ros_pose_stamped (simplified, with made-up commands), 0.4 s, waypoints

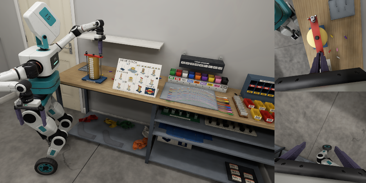R 131 -521 37, 0 0 -100, -99 13 0, 128. L 502 212 305, 0 1 -100, 46 89 0, 5. Base. Camera 623 -1436 750, 14 88 -46, 99 -12 7
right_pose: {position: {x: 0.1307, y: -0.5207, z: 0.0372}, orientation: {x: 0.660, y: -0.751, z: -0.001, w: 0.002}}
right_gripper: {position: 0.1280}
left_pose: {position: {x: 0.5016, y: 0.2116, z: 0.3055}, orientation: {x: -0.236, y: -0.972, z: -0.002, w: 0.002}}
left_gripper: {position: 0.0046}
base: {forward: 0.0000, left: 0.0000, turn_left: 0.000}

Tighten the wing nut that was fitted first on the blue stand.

right_pose: {position: {x: 0.1306, y: -0.5207, z: 0.0373}, orientation: {x: 0.660, y: -0.751, z: -0.001, w: 0.002}}
left_pose: {position: {x: 0.5021, y: 0.2115, z: 0.3057}, orientation: {x: -0.402, y: -0.916, z: -0.002, w: 0.001}}
left_gripper: {position: 0.0003}
